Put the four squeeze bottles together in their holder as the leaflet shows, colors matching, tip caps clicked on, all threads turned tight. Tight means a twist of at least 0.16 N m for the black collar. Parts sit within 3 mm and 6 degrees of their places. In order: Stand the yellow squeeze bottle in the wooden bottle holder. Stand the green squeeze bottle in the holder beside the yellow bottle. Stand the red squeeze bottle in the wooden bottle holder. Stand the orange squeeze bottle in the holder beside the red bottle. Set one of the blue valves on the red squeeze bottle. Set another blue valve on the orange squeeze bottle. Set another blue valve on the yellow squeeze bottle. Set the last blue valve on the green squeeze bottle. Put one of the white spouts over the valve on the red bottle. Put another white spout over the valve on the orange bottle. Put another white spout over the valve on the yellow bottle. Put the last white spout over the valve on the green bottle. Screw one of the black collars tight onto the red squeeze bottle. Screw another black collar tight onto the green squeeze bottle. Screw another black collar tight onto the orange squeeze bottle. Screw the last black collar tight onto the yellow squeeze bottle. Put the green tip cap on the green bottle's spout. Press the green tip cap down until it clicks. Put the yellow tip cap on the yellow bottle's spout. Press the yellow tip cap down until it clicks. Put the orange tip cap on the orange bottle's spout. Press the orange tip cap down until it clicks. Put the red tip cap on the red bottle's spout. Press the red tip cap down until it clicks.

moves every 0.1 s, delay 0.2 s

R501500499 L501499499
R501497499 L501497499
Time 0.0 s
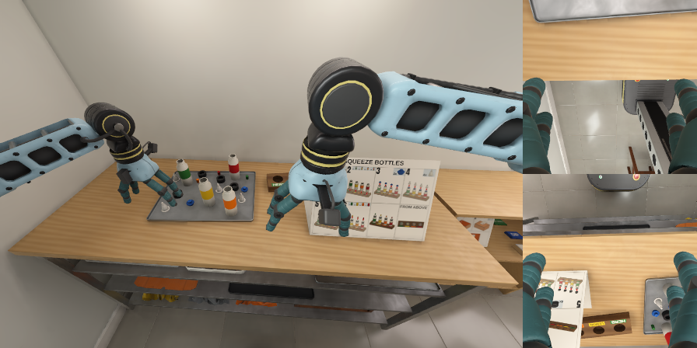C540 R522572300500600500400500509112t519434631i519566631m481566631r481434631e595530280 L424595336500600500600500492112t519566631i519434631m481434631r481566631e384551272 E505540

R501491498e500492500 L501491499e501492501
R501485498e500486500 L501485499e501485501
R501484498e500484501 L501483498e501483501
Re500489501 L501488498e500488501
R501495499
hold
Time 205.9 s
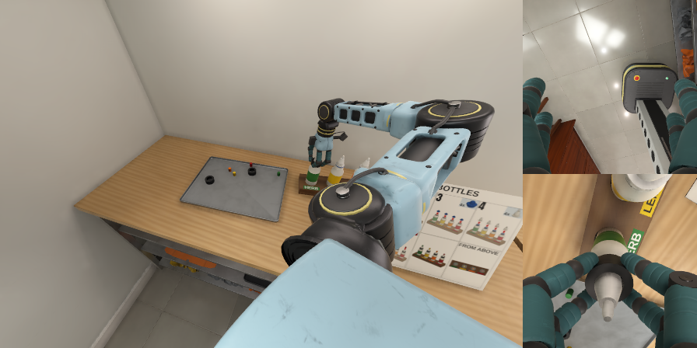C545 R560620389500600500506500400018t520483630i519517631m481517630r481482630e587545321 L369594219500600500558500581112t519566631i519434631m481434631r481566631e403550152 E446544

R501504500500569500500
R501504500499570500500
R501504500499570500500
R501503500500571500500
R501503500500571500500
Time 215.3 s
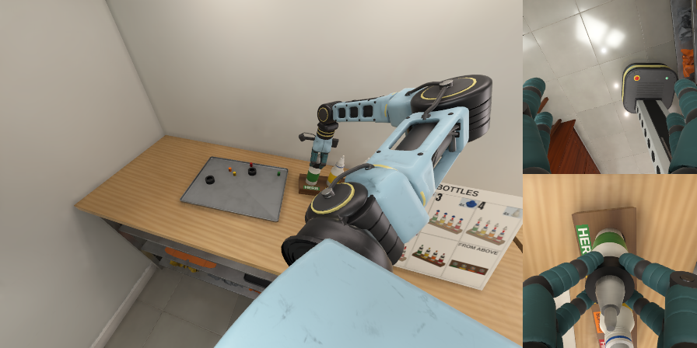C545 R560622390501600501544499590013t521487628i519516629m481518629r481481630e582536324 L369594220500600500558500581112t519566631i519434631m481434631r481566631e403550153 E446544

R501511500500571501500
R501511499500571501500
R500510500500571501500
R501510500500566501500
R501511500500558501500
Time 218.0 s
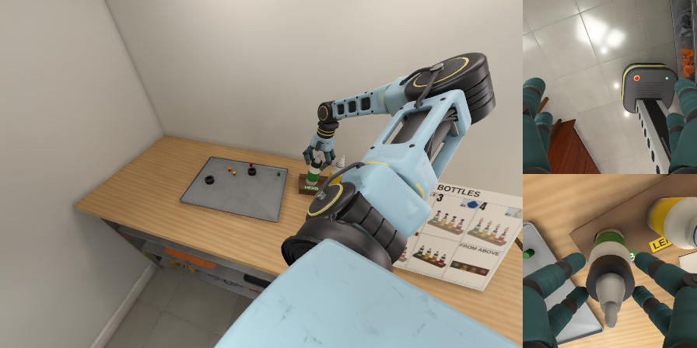C545 R560622389500600500580500440042t518471631i519529631m481529631r481471631e578530324 L369593219500600500558500581112t519566631i519434631m481434631r481566631e403550151 E446544

R501500499
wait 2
Re503504499
Re510512496
Re515521495
Re516524494
R501500499e515526494
Re514527494
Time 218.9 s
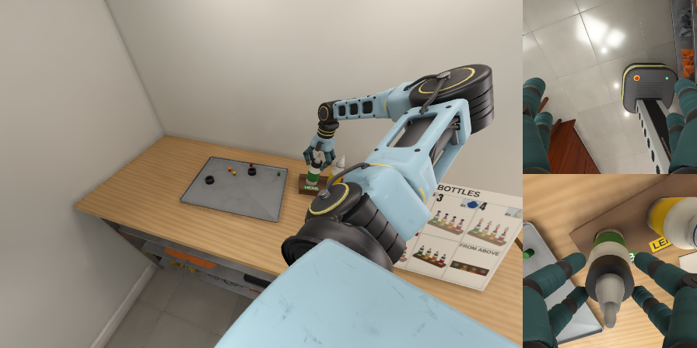C545 R560622389500600500580500440042t518471631i519529631m481529631r481471631e582536322 L369593219500600500558500581112t519566631i519434631m481434631r481566631e403550151 E446544

Re512527495
Re510527496
Re509527495
Re507525496
hold
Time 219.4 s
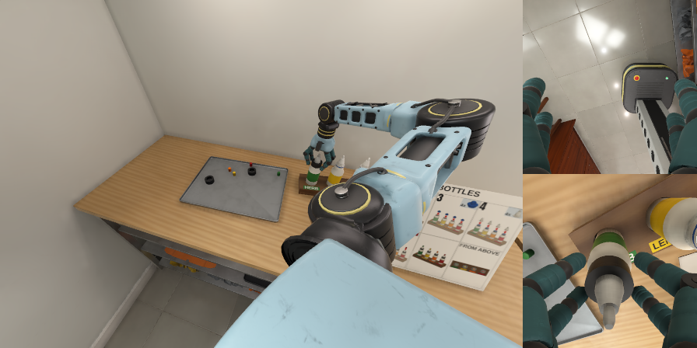C545 R560622389500600500580500440042t518471631i519529631m481529631r481471631e587547320 L369593219500600500558500581112t519566631i519434631m481434631r481566631e403550151 E446544

hold
hold
hold
R500490499
R499479498500499500500e502500497
R495468492500496500500e505499492
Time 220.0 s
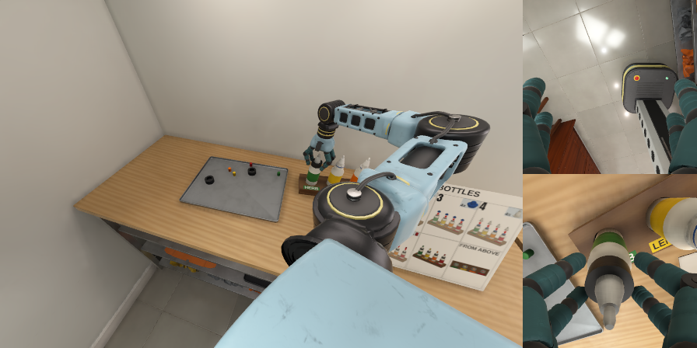C545 R560622389500600500580500440042t518471631i519529631m481529631r481471631e588551319 L369593219500600500558500581112t519566631i519434631m481434631r481566631e403550151 E446544

R490463486500491500500e506497490
R483469477500485500500e507496488
R478480471500480500500e507497488
R474490467500477500500e507499488
R473497466500476500500
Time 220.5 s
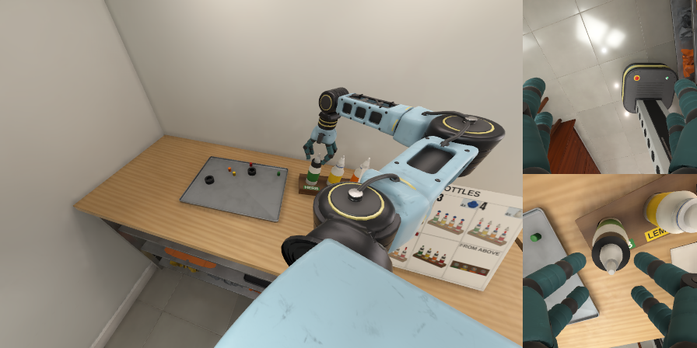C545 R556609384500600501586500450042t518471631i519529631m481529631r481471631e591550315 L369593219500600500558500581112t519566631i519434631m481434631r481566631e403550151 E446544

R472500468499476501500
R471503471499476501500
R470504475499476501500
R468506479499476500500
R467508485499476500500
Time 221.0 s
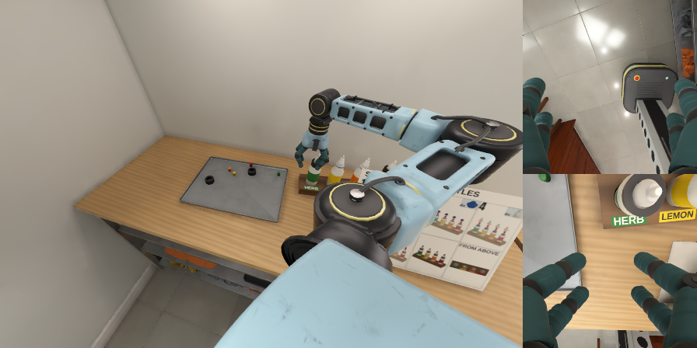C545 R544609371500600501598500482042t518471631i519529631m481529631r481471631e592549312 L369593219500600500558500581112t519566631i519434631m481434631r481566631e403550152 E446544

R466509489500476500500
R465511494500476501500
R464512498500476501500
R463514502500476501500
R462515506500476500500
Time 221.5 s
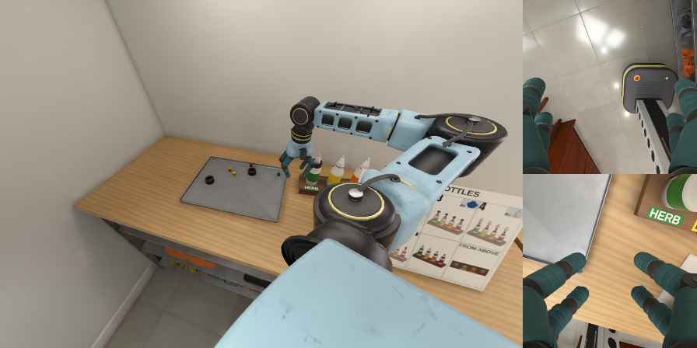C545 R529613366500600501598500518042t518471631i519529631m481529631r481471631e588550319 L369593219500600500558500581112t519566631i519434631m481434631r481566631e403550151 E446544

R461517510500476500500
R460517513500476500500
R460518514500477501500
R460518514500477501500
R460518514501476501500
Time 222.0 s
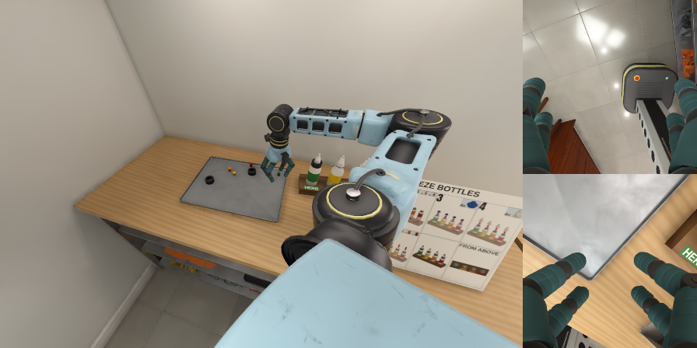C545 R513620370501600500586500551042t518471631i519529631m481529631r481471631e577554333 L370593219500600500558500581112t519566631i519434631m481434631r481566631e403550151 E446544

R460518514501476501500
R460518514501476501500
R460518514501476500500
R459518515501476500500
R459517515501476500500e457511515
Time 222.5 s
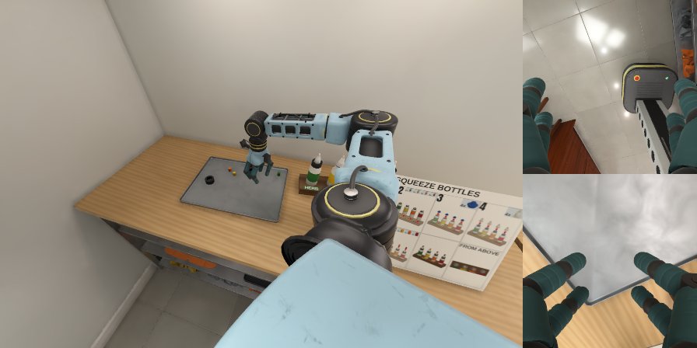C545 R496628376500600499563500577042t518471631i519529631m481529631r481471631e561560342 L370593219500600500558500581112t519566631i519434631m481434631r481566631e403550151 E446544

R460517515501476501500e457510512
R460517515501477501500
R462517514501477501500
R464516513501479501500
R471513511501483501500
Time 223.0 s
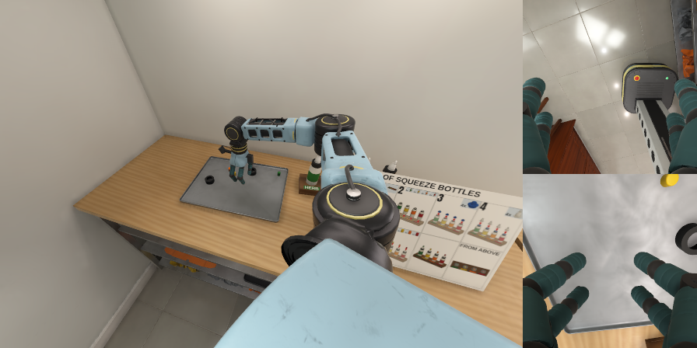C545 R478636383500600499533500595042t518471631i519529631m481529631r481471631e543565348 L370593219500600500558500581112t519566631i519434631m481434631r481566631e404550151 E446544

R480509508501488500500
R489505504501493500500
hold
hold
hold
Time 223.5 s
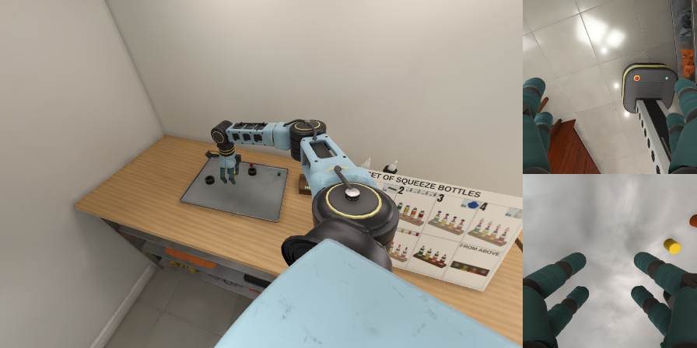C545 R468640387500600500512500599042t518471631i519529631m481529631r481471631e532568348 L370593219500600500558500581112t519566631i519434631m481434631r481566631e404550151 E446544

hold
hold
hold
R501499500
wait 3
B501500500
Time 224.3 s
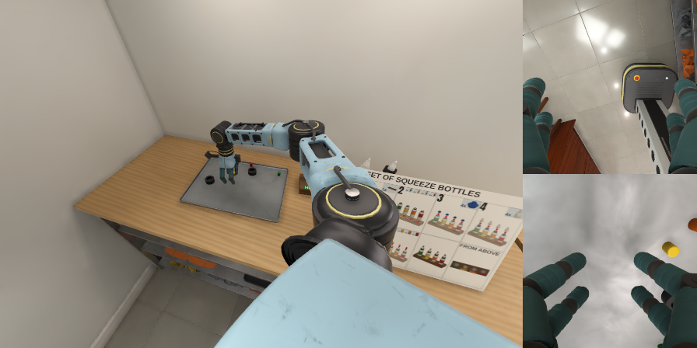C545 R468640387500600500512500599042t518471631i519529631m481529631r481471631e532568348 L370593219500600500558500581112t519566631i519434631m481434631r481566631e404550151 E446544

B507502500
B519506500
B531511500
B541514500
B545515500
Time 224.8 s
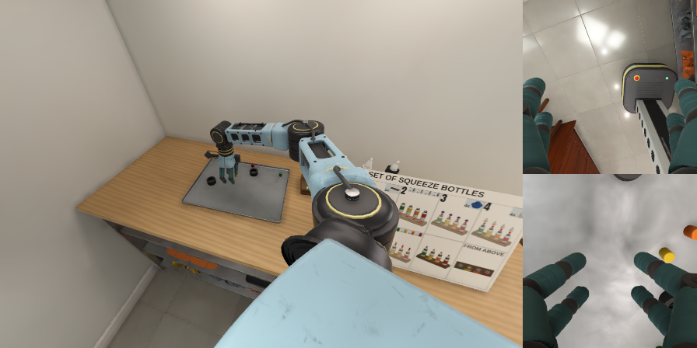C545 R467640387499600500512500599042t518471631i519529631m481529631r481471631e529569349 L369593219499600500558500581112t519566631i519434631m481434631r481566631e401550152 E446544

B543514500
B536512500
B526508500
R506497498 B513504500
hold
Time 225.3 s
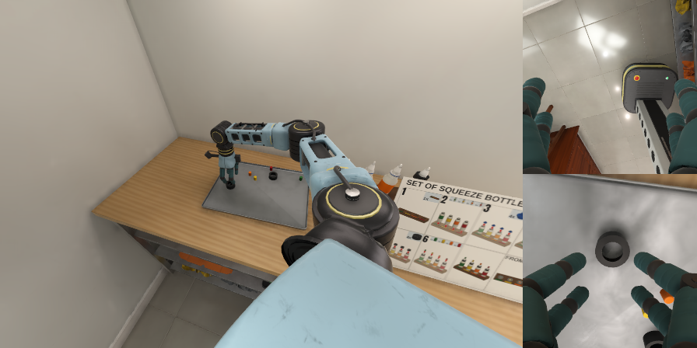C545 R469641387501600500512500599042t518471631i519529631m481529631r481471631e535568347 L371594219500600500559500581112t519566631i519434631m481434631r481566631e406550150 E446544

hold
hold
hold
hold
hold
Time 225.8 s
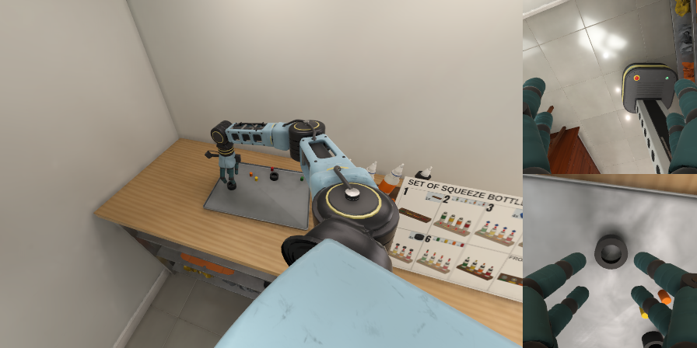C545 R468640387500600500512500599042t518471631i519529631m481529631r481471631e531568348 L370593219500600500558500581112t519566631i519434631m481434631r481566631e403550151 E446544

hold
hold
hold
hold
hold
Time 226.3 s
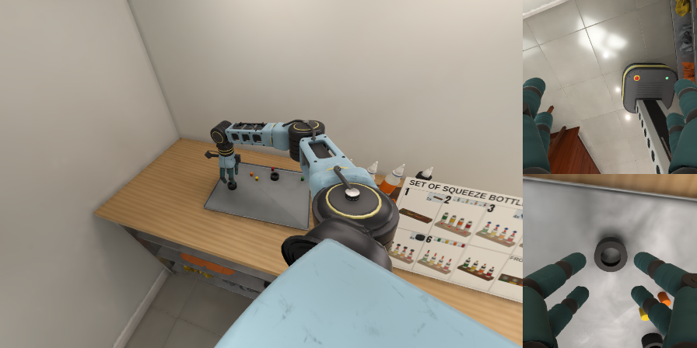C545 R468640387500600500512500599042t518471631i519529631m481529631r481471631e532568348 L370593219500600500558500581112t519566631i519434631m481434631r481566631e404550151 E446544

R500507500
R500515500
R501525500
R501531500
R501531500
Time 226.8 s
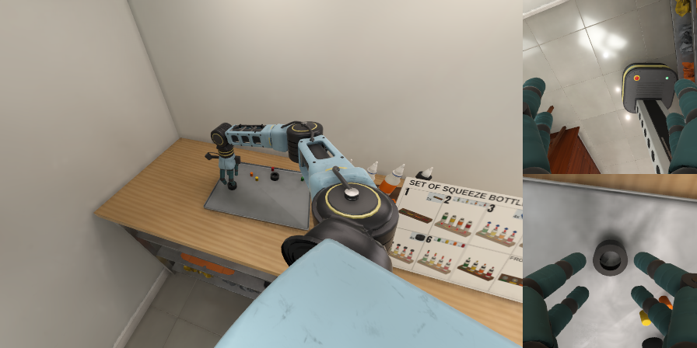C545 R468645387500600500512500599042t518471631i519529631m481529631r481471631e531570348 L370593219500600500558500581112t519566631i519434631m481434631r481566631e404550151 E446544

R501525499
R501514499
R501506499
hold
hold
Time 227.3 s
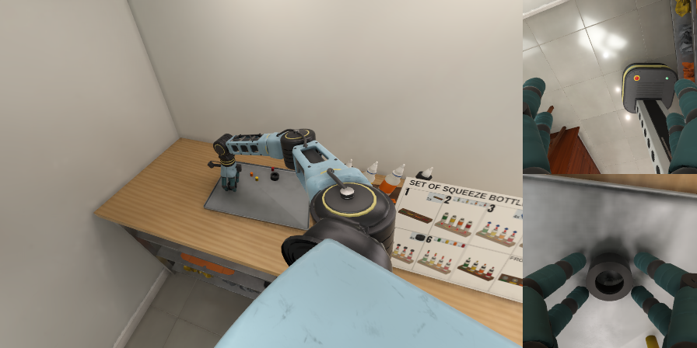C545 R468654388500600500512500599042t518471631i519529631m481529631r481471631e528574347 L370593219500600500558500581112t519566631i519434631m481434631r481566631e404550151 E446544

hold
Rt500506500i500495500m500495500r500505500
hold
Rt500506500i500495500m500495500r500505500
Rt500506500i500495500m500495500r500505500
Rt500506500i500494500m500495500r500505500
Rt500506500m500495500r500505500
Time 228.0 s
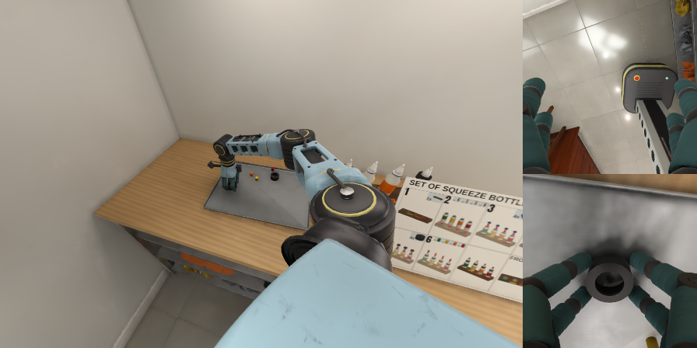C545 R468654388500600500512500599032t518477631i519525631m481525631r481475631e528574347 L370593219500600500558500581112t519566631i519434631m481434631r481566631e404550151 E446544

Rt500501500i500494500m500499500r500505500
Rt500502500i500498500m500499500r500501500
Rt500510496i500486495m500487496r500512496
R501498499t500518492i500475489m500474489r500523490
R502490499t500523489i500467483m500467484r500531484
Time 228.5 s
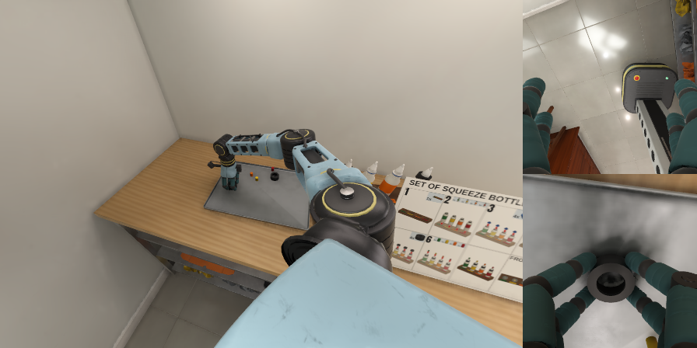C545 R468654388500600500512500599025t519480632i519521632m481523631r481479631e528574347 L370593219500600500558500581112t519566631i519434631m481434631r481566631e404550151 E446544

R505481498500498500500i500469484m500468484
R520473496500492500500t499519491i500470485
R536471493500485500500
R550472490499480500500
R557474489499477500500
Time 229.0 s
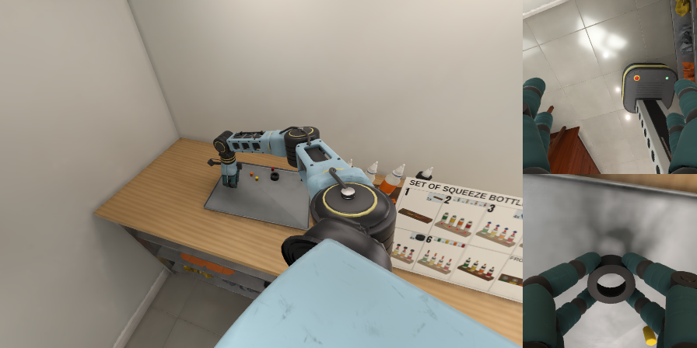C545 R471648387500600501507499600018t520485630i519518630m481520631r481482630e536570347 L370593219500600500558500581112t519566631i519434631m481434631r481566631e404550151 E446544

R559476488499476500500
R560477488499476500500
R559478488499475499500
R559477488499475499500
R559477488499475499500
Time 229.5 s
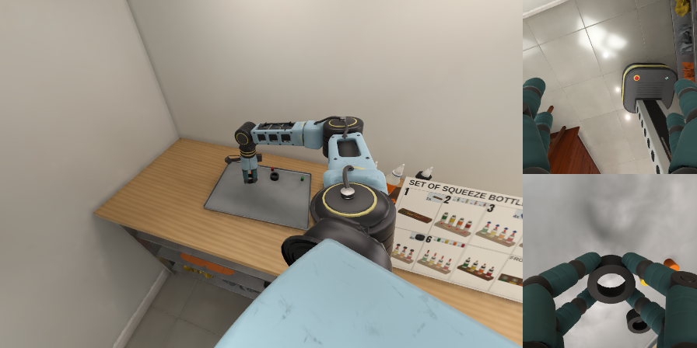C545 R494638382499600501474499597018t520485630i519518630m481520631r481482630e560562343 L370593219500600500558500581112t519566631i519434631m481434631r481566631e403550151 E446544

R560477488499476500500
R560477488499476500500e543483468
R560477488500476499500
R559477488500475499500
R560478488499475499500
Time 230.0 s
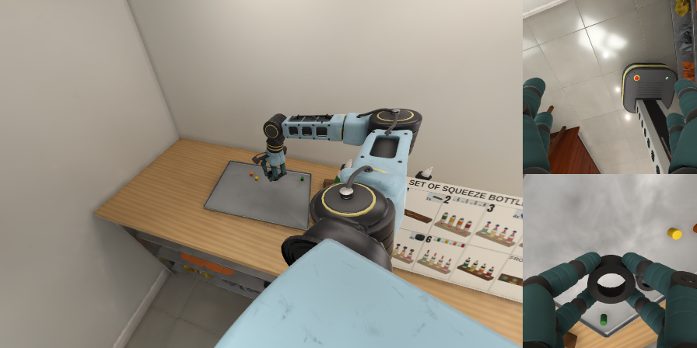C545 R519628378499600501442499581018t520485630i519518630m481520631r481482630e579553330 L370593219500600500558500581112t519566631i519434631m481434631r481566631e403550151 E446544

R559477488499475500500
R559477488499476500500
R559477488500476499500
R560477489500476499500e519493461
R559477489500475499500e517496461
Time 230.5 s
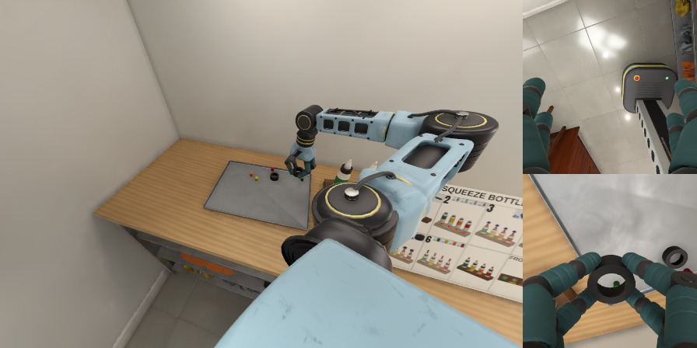C545 R543619373499600500417499555018t520485630i519518630m481520631r481482630e592547313 L369593219500600500558500581112t519566631i519434631m481434631r481566631e403550151 E446544

R559477489499475500500
R559478489499475499500
R559479490499476499500
R559480491500476499500
R559481493500476500500
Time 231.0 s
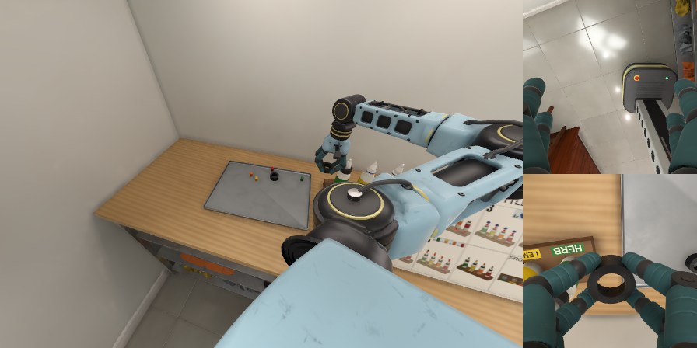C545 R568609369499600500402499522018t520485630i519518630m481520631r481482630e597546297 L369593219500600500558500581112t519566631i519434631m481434631r481566631e403550152 E446544

R559484495500476500500
R559486497500476499500
R558489499500476499500
R558490502500475499500
R558493505500475499500
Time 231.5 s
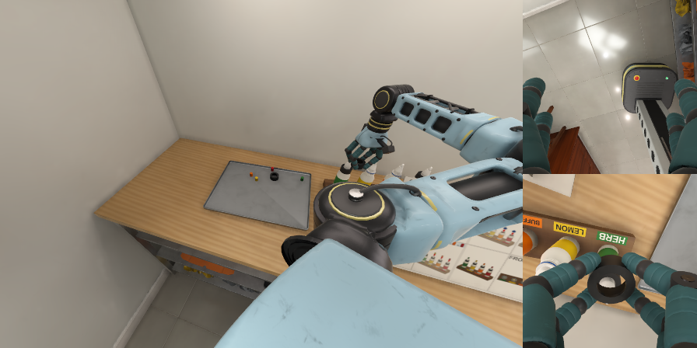C545 R593602367499600500401499487018t520485630i519518630m481520631r481482630e599545291 L369593219500600500558500581112t519566631i519434631m481434631r481566631e403550152 E446544

R558496507500475499500
R558498509500476499500
R558500511501476499500
R557502511501477499500
R552505511501478499500
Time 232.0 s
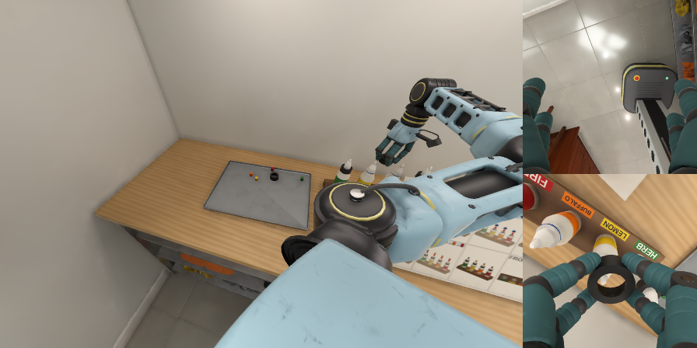C545 R617600369499600499412498453018t520485630i519518630m481520631r481482630e598547297 L369593219500600500558500581112t519566631i519434631m481434631r481566631e403550152 E446544

R538511508501484498500
R522515505500490498500
R510513502
hold
hold
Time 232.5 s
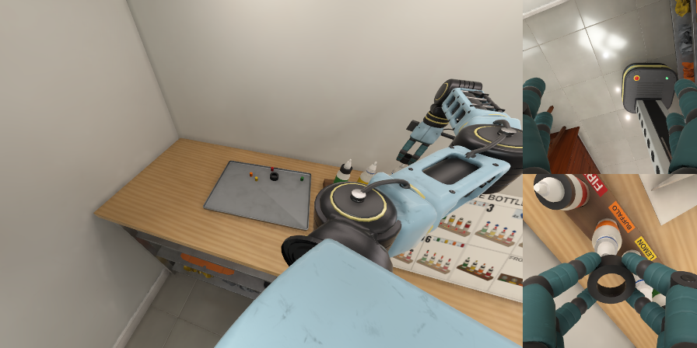C545 R634604373499600499426499432018t520485630i519518630m481520631r481482630e594551308 L369593219500600500558500581112t519566631i519434631m481434631r481566631e403550151 E446544

hold
hold
R500505498
R500512497
R500520497
R500525498
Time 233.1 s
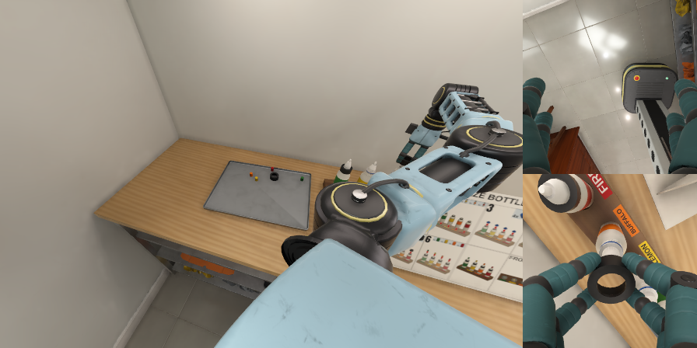C545 R635606373500600499427499432018t520485630i519518630m481520631r481482630e594552308 L369593219500600500558500581112t519566631i519434631m481434631r481566631e403550151 E446544

R500524499
R500519499
R500511499
hold
hold
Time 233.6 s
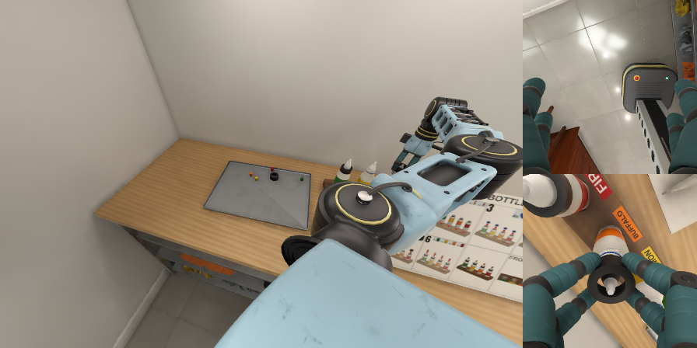C545 R635615372500600499427499432018t520485630i519518630m481520631r481482630e595556308 L369593219500600500558500581112t519566631i519434631m481434631r481566631e403550151 E446544

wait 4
R500499498
hold
hold
hold
R500501499
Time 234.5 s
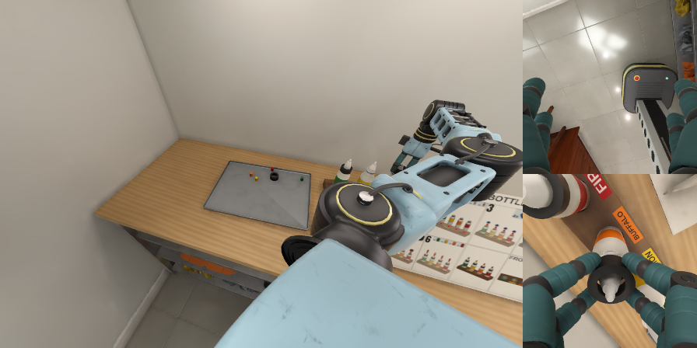C545 R635616372500600499427500432018t520485630i519518630m481520631r481482630e595556308 L369593219500600500558500581112t519566631i519434631m481434631r481566631e403550151 E446544

R500503500
R500505500
R500505500
R500505499
R500504498
R500506498
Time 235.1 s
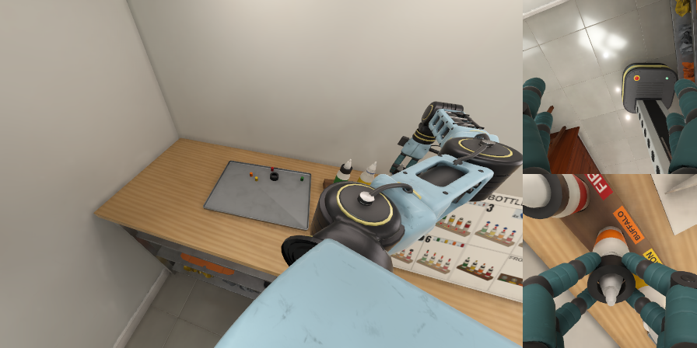C545 R635618373500600499427500432018t520485630i519518630m481520631r481482630e595557308 L369593219500600500558500581112t519566631i519434631m481434631r481566631e403550151 E446544

R500507498
R500506499
hold
hold
hold
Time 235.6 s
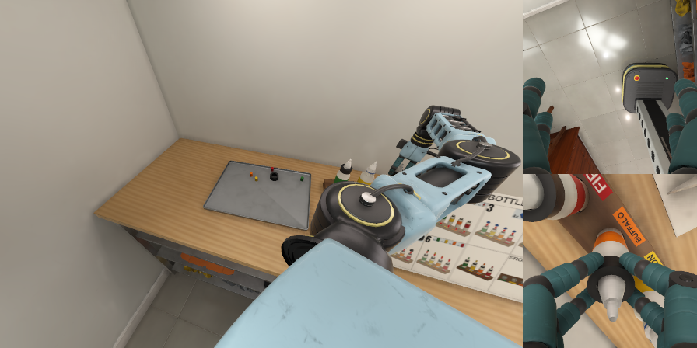C545 R635620373500600500427500432011t520488628i519516630m481520631r481481630e595558308 L369593219500600500558500581112t519566631i519434631m481434631r481566631e403550152 E446544

hold
R501501499500502500500
R501502499500514499500
R501502499500529499500
R501502499500546499500
R501503499500559500500
